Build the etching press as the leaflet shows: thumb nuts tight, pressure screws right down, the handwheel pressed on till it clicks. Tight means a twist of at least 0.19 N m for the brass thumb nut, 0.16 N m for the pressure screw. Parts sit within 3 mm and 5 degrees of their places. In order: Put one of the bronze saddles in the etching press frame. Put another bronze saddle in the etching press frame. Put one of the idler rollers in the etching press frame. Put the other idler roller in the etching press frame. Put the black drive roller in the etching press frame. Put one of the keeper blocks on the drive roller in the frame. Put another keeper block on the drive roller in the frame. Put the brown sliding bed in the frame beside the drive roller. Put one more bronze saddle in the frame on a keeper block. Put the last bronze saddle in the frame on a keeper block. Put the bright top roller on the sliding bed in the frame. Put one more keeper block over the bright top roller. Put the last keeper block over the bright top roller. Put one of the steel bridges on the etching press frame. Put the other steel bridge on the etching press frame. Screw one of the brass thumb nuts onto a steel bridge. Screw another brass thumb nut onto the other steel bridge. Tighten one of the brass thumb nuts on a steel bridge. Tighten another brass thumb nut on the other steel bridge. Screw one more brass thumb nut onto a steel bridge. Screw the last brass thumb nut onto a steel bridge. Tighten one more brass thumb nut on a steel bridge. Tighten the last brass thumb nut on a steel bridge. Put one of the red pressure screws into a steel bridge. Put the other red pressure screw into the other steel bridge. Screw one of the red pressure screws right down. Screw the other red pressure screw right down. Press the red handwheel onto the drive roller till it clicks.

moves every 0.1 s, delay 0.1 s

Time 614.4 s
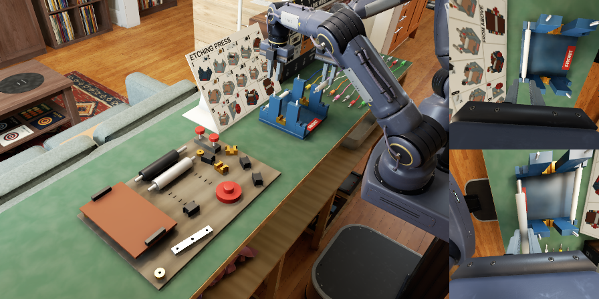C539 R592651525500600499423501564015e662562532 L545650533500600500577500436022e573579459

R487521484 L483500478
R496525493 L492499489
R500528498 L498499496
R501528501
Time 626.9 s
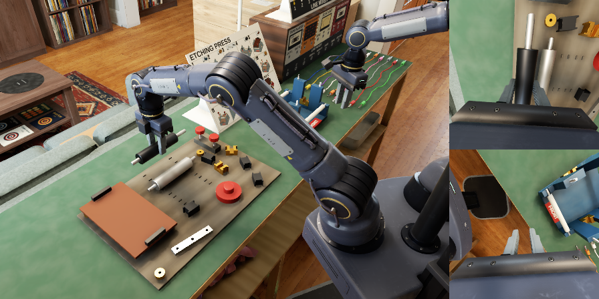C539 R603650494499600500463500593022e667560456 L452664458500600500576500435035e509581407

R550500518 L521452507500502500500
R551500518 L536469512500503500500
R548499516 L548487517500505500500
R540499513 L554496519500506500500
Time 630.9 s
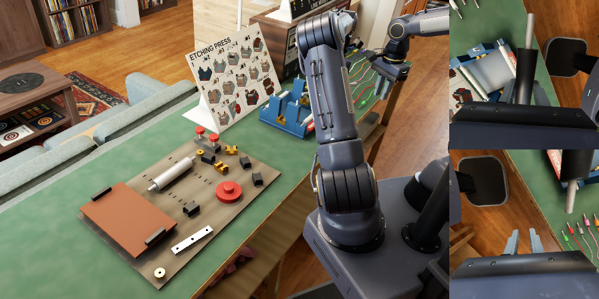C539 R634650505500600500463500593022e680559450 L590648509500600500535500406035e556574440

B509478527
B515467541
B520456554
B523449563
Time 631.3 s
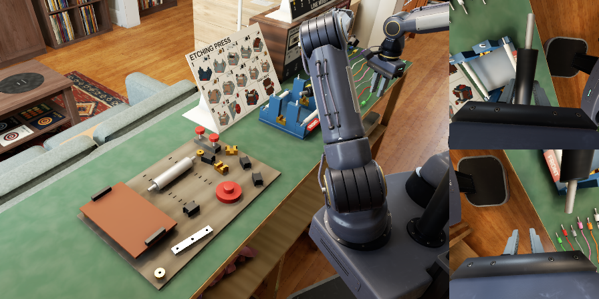C539 R631650514500600500454500589022e682559467 L586648514500600500544500410035e560574443

B524445567
B527441573
B527442572
L500497499 B526445569
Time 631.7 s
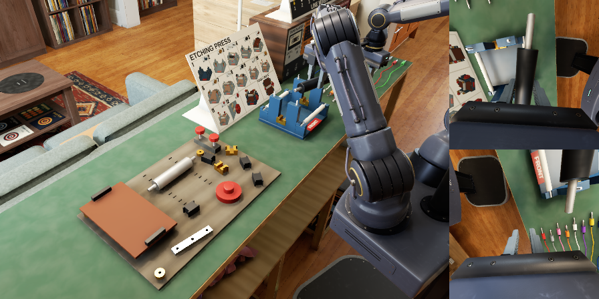C539 R624650533500600500437500578022e683559497 L580648523500600500561500421035e569574448

B523450563
B519457553
B514466541
B509477527
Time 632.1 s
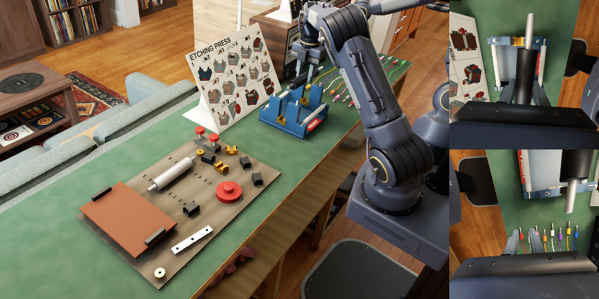C539 R614650547500600500425500566022e679559521 L572648531500600499574500433035e574574454

B504489513
hold
hold
hold
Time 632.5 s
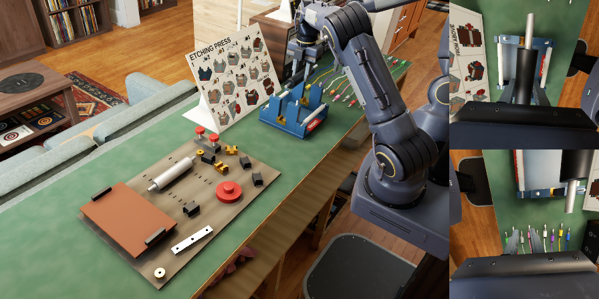C539 R611650549500600500422500563022e678559524 L571648531500600500576500436035e575573454

hold
hold
hold
hold
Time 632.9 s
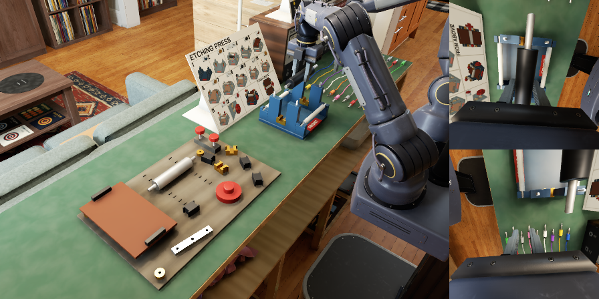C539 R611650550500600500422500563022e678559524 L571648532500600500576500435035e575574455

L500509499
L499522500500499500500
L499530500
L500530499
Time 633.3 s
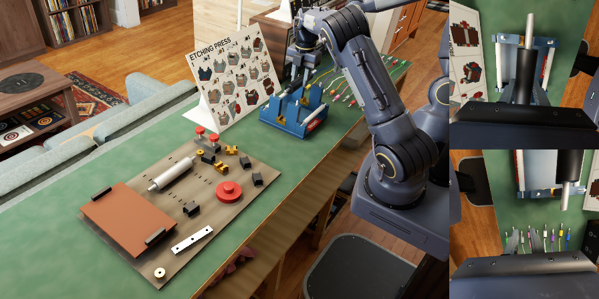C539 R611650550500600500422500563022e678559524 L570657532500600499577500436035e574576457

L501531498
L500531499
L500529499
L500523499
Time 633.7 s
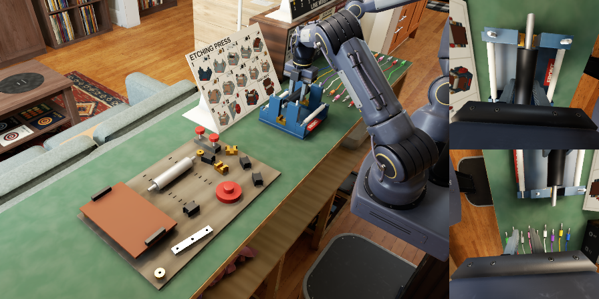C539 R611650550500600500422500563022e678559524 L570671532500600499577500436035e572580460

L501512498
hold
hold
hold
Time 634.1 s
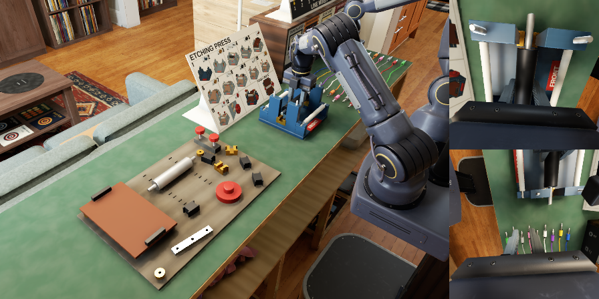C539 R611650550500600500422500563022e678559524 L570675532500600499577500436035e571581461

hold
hold
hold
L499498498
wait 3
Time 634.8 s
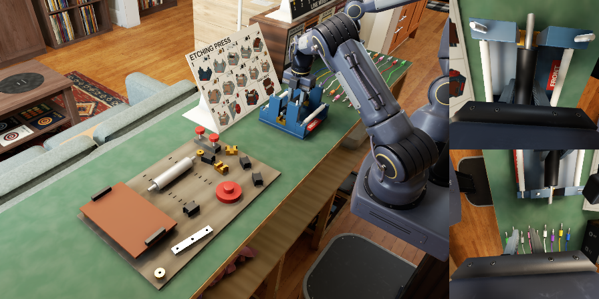C539 R611650550500600500422500563022e678559524 L570675532500600499577500436035e571581461

hold
L501497500
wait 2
L501497498501500500500
hold
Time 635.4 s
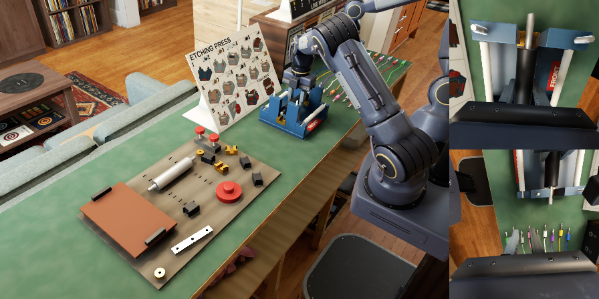C539 R611650550500600500422500563022e678559524 L570675532500600500577500436035e571581461

L500497499
hold
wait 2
L500498499
L500500499
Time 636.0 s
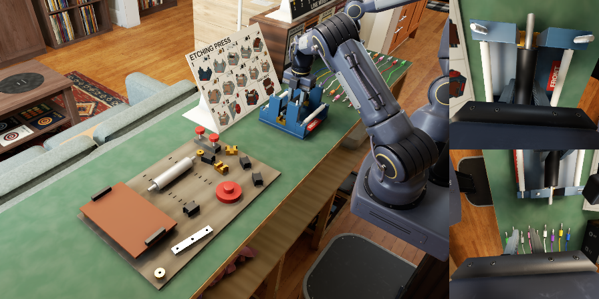C539 R611650550500600500422500563022e678559524 L570675532500600500577500436035e571581461

L500505499
L501509499
L501511499
L500511499
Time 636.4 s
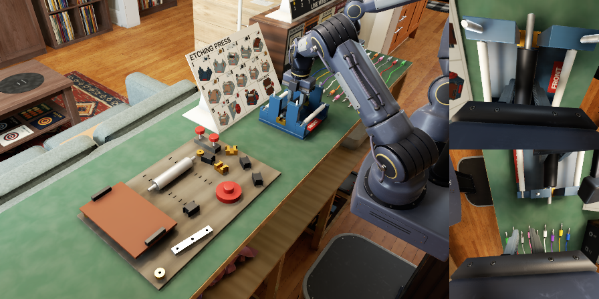C539 R611650550500600500422500563022e678559524 L570679532500600500577500436035e571583463

L500507498
hold
hold
L501499499500500500515
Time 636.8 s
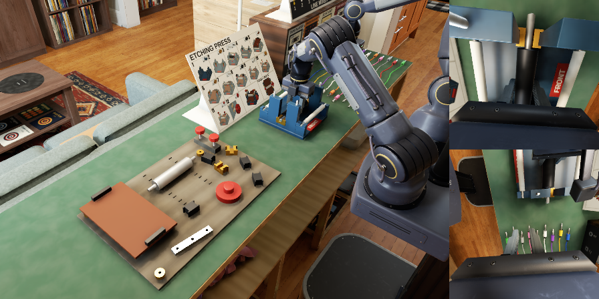C539 R611650550500600500422500563022e678559524 L570682532500600500577500436035e570584464

L501499499500500500506
hold
L500499499
hold
hold
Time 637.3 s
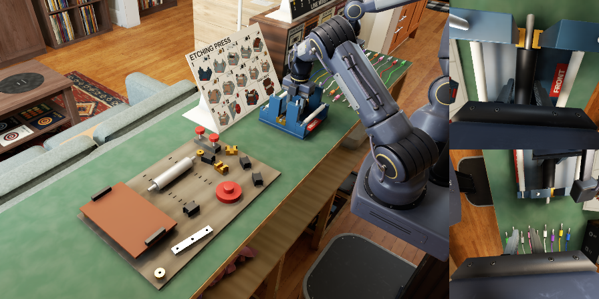C539 R611650550500600500422500563022e678559524 L570682532500600500577500436041e570584464

L501497499
L501487499
R500499498500502500518 L500474499
R496499496500509500500 L500460498
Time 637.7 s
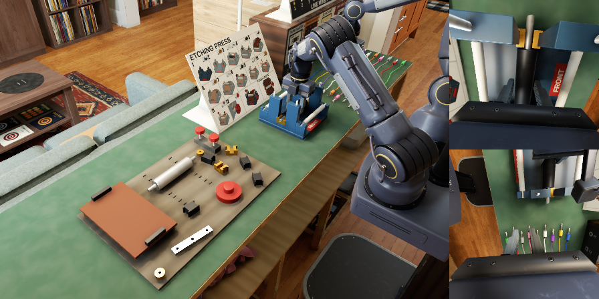C539 R611650550500600500422500563022e678559524 L570679532500600500577500436041e571582462

R491499494500519500500 L500451498
R486499492500528500500 L499446497500498500500
R483499490500534500500 L496448494500495500503
R482500488500536500500 L486464480500484500500
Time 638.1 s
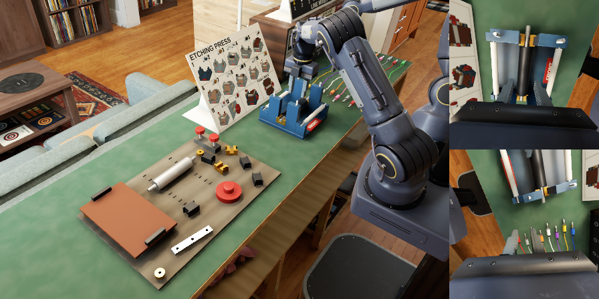C539 R607650547500600500446500584039e674559524 L570658531500600500578500438041e574575455

R480499486500536500500 L475481465500473500500
R476499482500537500500 L468492457500466500500
R472499478500537500500 L466497454499463500496
R468500472500536500500 L468500455499463500500
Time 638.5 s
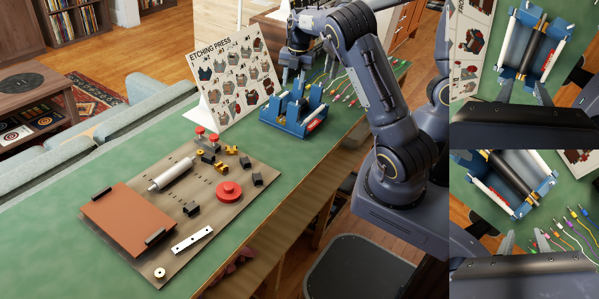C539 R597650541500600500498500600040e665559522 L559650517500600500597500474044e573568441

R464499467500535500500 L468500455500464500500
R462499465500535500500 L467499455500463500505
R462499464500535500500 L468499456500462500500
R463500465500533500500 L472499461500463500500
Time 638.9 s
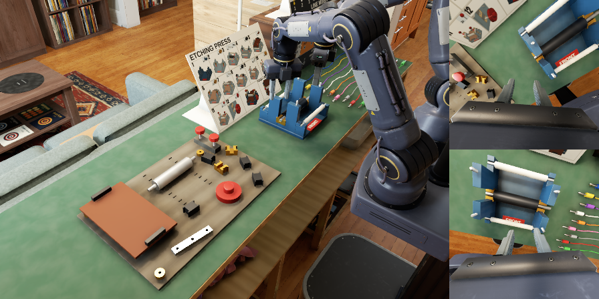C539 R582650527500600500548500588040e651561517 L545650498500600500596500529039e574563429

R462500464500534500500 L475499464500462500500
R462499465500534500500 L479499468499461500500
R463499466500534501500 L481499471499460500500
R471499472500527501500 L484499474500462500500
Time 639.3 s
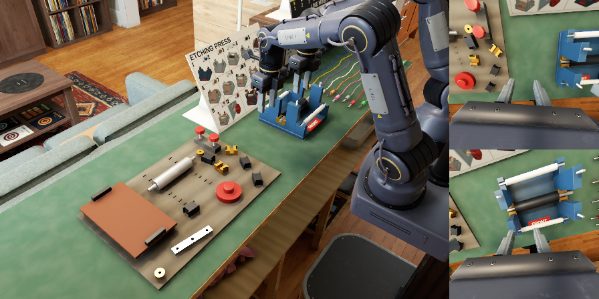C539 R565650512501600500585499553040e636565507 L534650483500600500564500577039e575562423

R479500479500520501500 L485499475500462501500
R488500489500511500500 L484499474500461501500
R497499497500504500500 L484499475500462500500
L484499475500461500500
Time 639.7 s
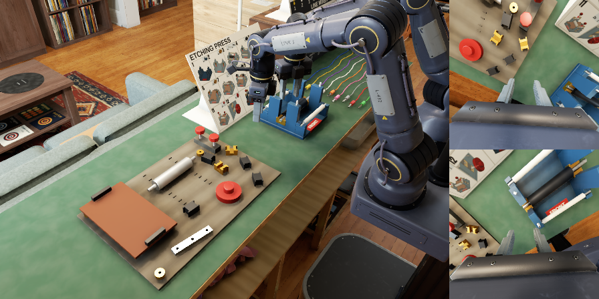C539 R556650505501600500595499531040e631568502 L527650472500600500512500599039e577560419

L484499475499461500500
L485499475500461500500
L485499475500462500500
L487499478500468500500
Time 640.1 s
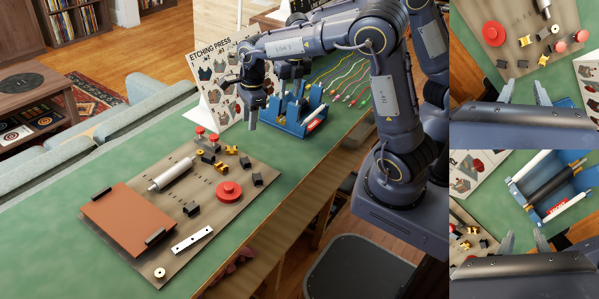C539 R557650505501600500595499530040e631568502 L519650461500600500456500590039e577560418

L490499484500476500500
L496499492499487501500
hold
L502499500500500500500
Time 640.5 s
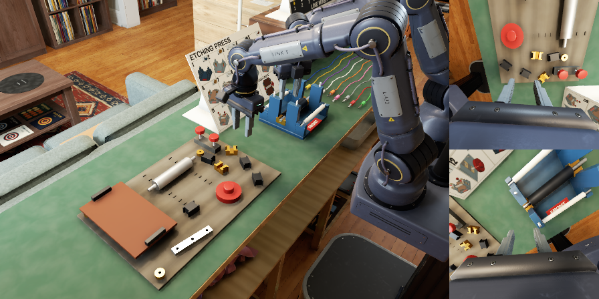C539 R557650505501600500595500530040e631568502 L516650455500600500431500573039e577560418

hold
L501499500500500500500
hold
hold
R502500501 L502499501
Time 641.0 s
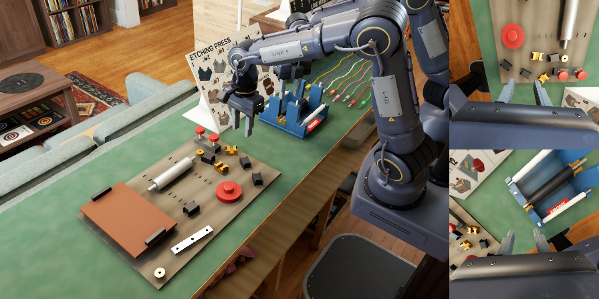C539 R557650505501600500595500530040e631568502 L516650455500600500431500573039e577560418

R503500502
L502499501
hold
R501499500
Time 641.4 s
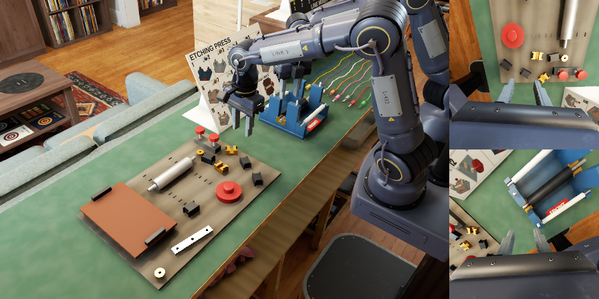C539 R557650505501600500595500530040e632567502 L516650456500600500431500573039e577560418

hold
B500502500
B500510500
B500524501
L500500498 B500538501
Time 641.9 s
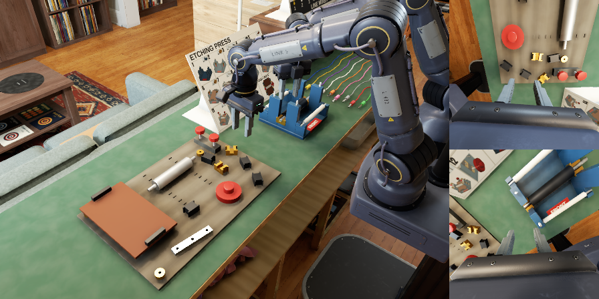C539 R555650503500600499595500531040e628568499 L513650453500600499431501573039e574560414

B500549501
B501556501
B501560501
B500563501
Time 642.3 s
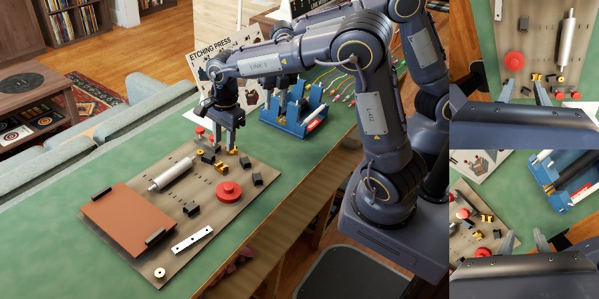C539 R539650484500600500595500531040e613568481 L498650435500600500431500572039e559560396

B500558502
B500552502
B500542501
B500530501
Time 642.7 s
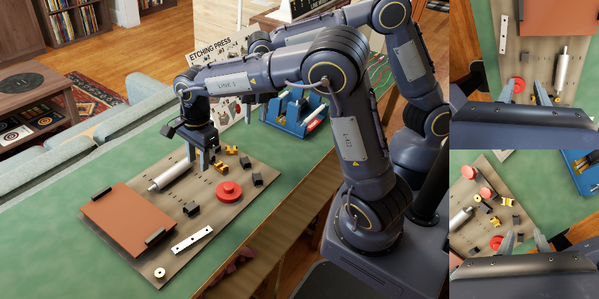C539 R524650466501600500595499531040e599567464 L483650416501600500431500572039e545560379

B501516501
hold
hold
hold
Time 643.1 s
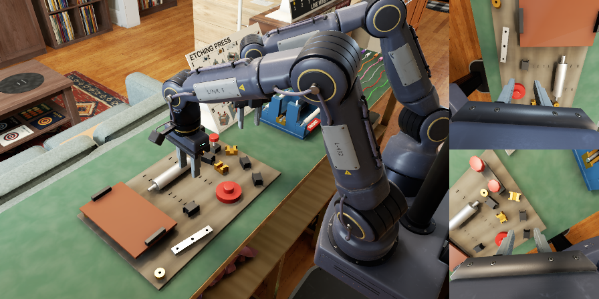C539 R521650464500600500595500531040e596567461 L481650414500600500431501572039e542560376

hold
hold
hold
hold
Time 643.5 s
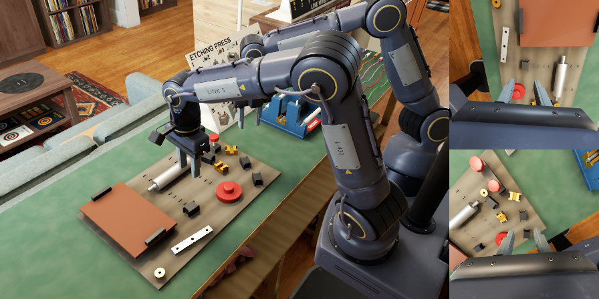C539 R521650463501600500595500531040e595568461 L480650413500600500431500572039e542560376

R501514500 L501514500
R500531499 L501530500
R500545499500501500500 L500544501
R500550499 L500550501
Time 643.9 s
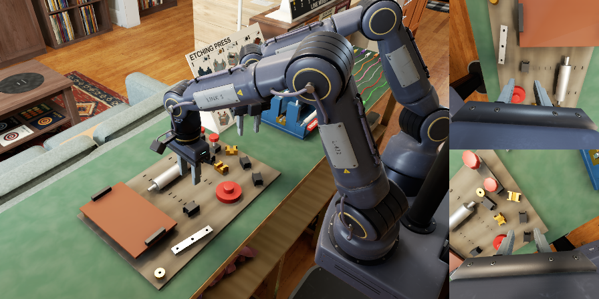C539 R520662463501600500595499531040e592570461 L480662414501600500431501572039e538563380

R501545499 L500545501
R501533499500500501500 L500533501
R501518499 L501517500501500501500
L502505500
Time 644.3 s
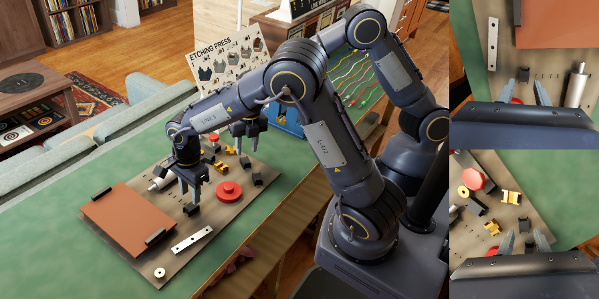C539 R520677462500600500595500531040e586575461 L479677414500600500431500572039e532567385

hold
hold
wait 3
R501499500 L500498500
hold
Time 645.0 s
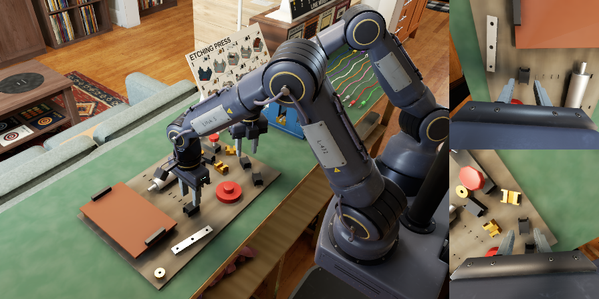C539 R520677462500600500595500531040e586575461 L480677414500600500431500572039e532567385

L501499500
hold
hold
R501507500500501500496 L502507500500500500496
R501514500 L502514500
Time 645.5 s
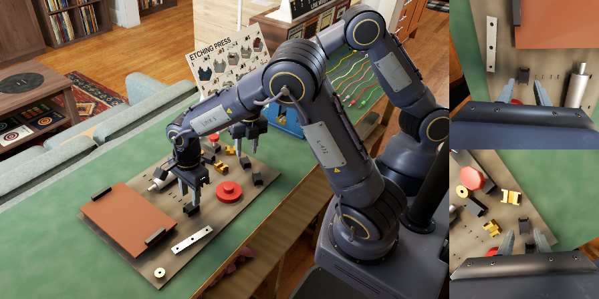C539 R520678462500600500595500530040e585576461 L480678414500600500431500572039e531567385

R501516500 L501515500
R502513500500501500506 L501512500500500501506
R502511500 L502511500
R502510500 L501510500
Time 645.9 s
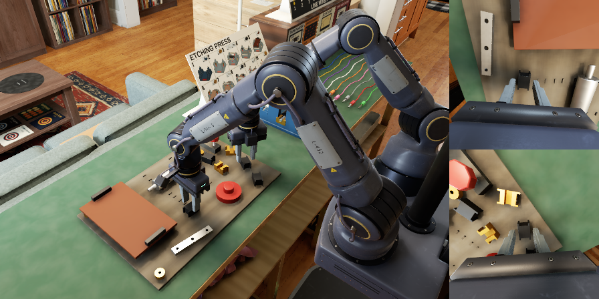C539 R520684462500600500596500529036e583578461 L480684414500600500431500572035e529570387

R501507500 L501506500
hold
hold
R502498500500499501464 L502499500500500500465
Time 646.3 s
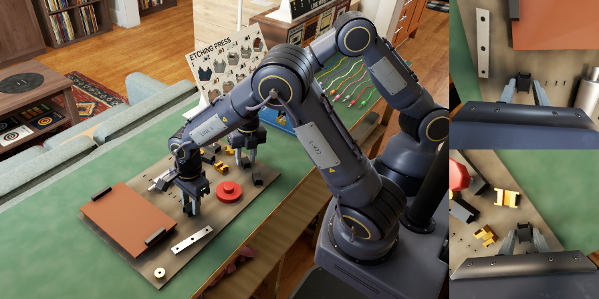C539 R520686462500600500596500529036e582579461 L479686414500600500431500572035e528571388

hold
R501499500500500500500
hold
hold
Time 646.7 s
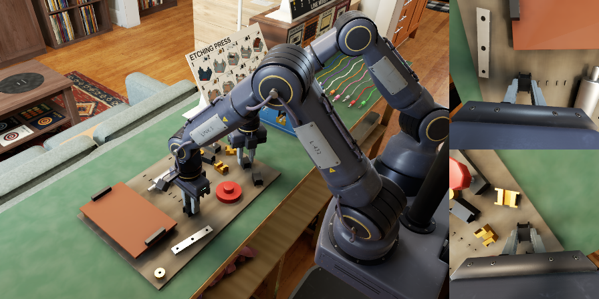C539 R520686462500600500596500530025e582579461 L480686414500600500431500572025e528571388

hold
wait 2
R502488500 L501487500
R502475500 L501475500
R501463500 L501463500
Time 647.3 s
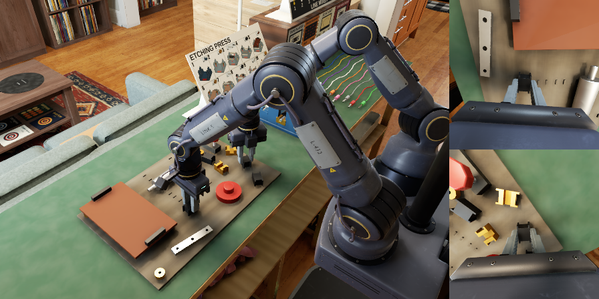C539 R520681462500600500596500530025e584577461 L479681414500600500431500572025e530568386

R501458500 L502458501
R501451501 L503451503500502500500
R502448501 L507452507500505500500
R504448504500499500500 L516461520500510500500
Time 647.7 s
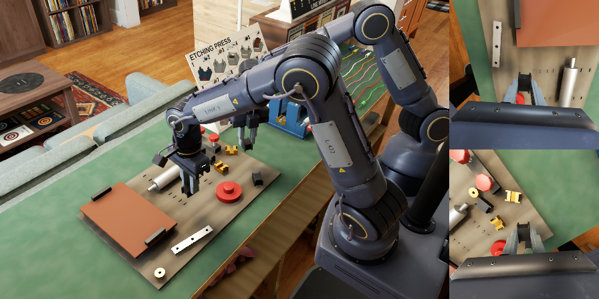C539 R520661462500600500596500530025e592570460 L481662415499600501433499574025e538562380

R508452509500498500500 L525474532499516500500
R517467523500494500500 L531485541499521500500
R526484536500491500500 L532492543500523500500
R532495543500489500500 L534494543500523500500
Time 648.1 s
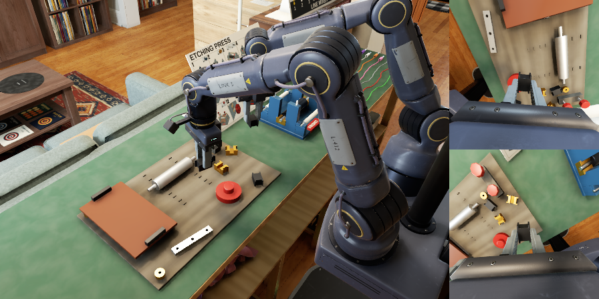C539 R526647472499600500593501537025e602565465 L492654431499600500457500590025e543560382

R533499543500488500500 L534494542500522500500
R533500543500488499500 L533494542500522500500
R533499544500489499500 L533495543500523499500
R532499544500489500500 L533494543501523499500
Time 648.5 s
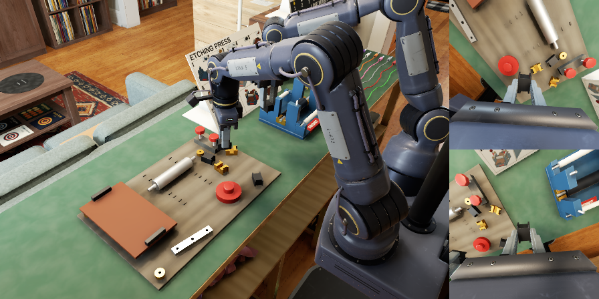C539 R540647491500600499585500553025e612562474 L506652449500600499489501599025e544561389

R532499543501488500500 L532494542501522500500
R533499542501488500500 L532494541500522500500
R532499542500489500500 L532495541500522500500
R531500542500489500500 L532495541501522500500
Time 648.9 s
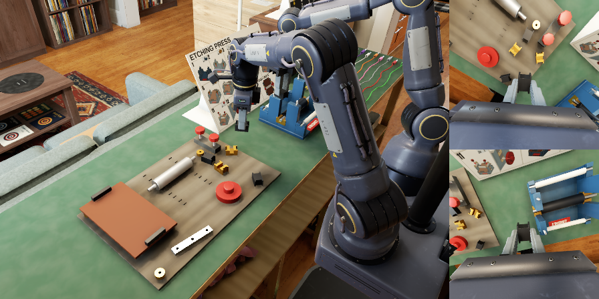C539 R554647509499600500574501567025e622561481 L519650468500600500523500597025e546563399

R531500542500489500500 L533494542501523500500
R526499534501491500500 L532494542500523500500
R520499526501493500500 L531495541500522500500
R510499513 L526496533500518500500
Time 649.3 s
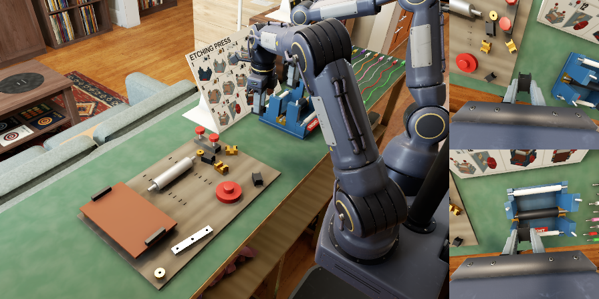C539 R564647525499600500565501576025e628561485 L533648486500600500553500585025e549568412

R504499504500499499500 L520496525501513500500
L511497512501507500500
hold
L500499499
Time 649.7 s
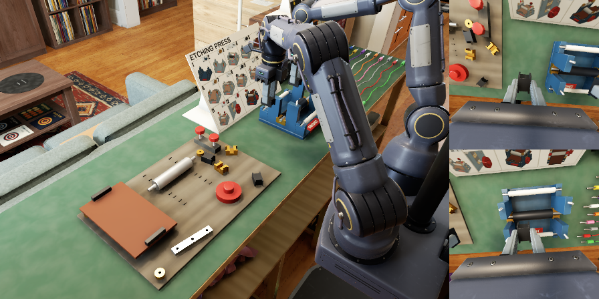C539 R565647526500600500564500577025e628562486 L538647493500600500564500577025e550571417

hold
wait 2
R500499498 L499499497
R499499497
hold
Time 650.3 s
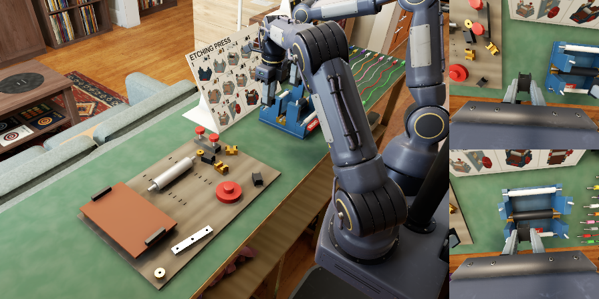C539 R565647526500600500564500577025e628562486 L538647493500600500564500577025e550571417

L500500498
hold
hold
B500497500
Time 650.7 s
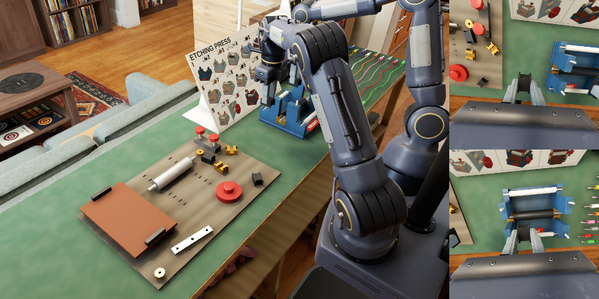C539 R565647525500600500564500577025e627562486 L538647493500600500564500577025e550571417

B500485500
B500469499
B500456498
B500451498
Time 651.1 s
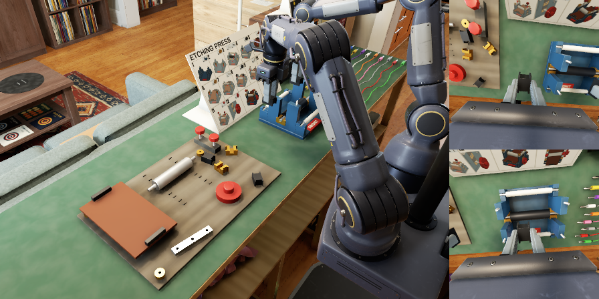C539 R570647532500600500564500577025e635562494 L543647499500600501564499577025e557571426

B500452498
B500463499
B500479499
hold
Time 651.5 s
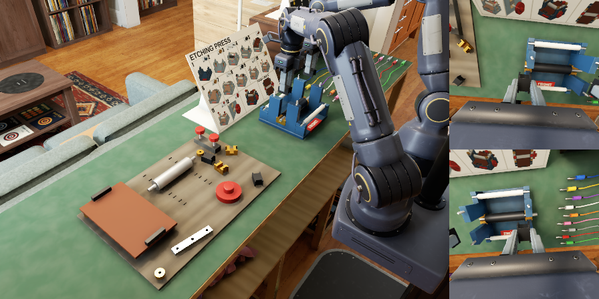C539 R584647547500600499564501576025e646562506 L557647515500600500564500577025e568571438

hold
hold
hold
hold
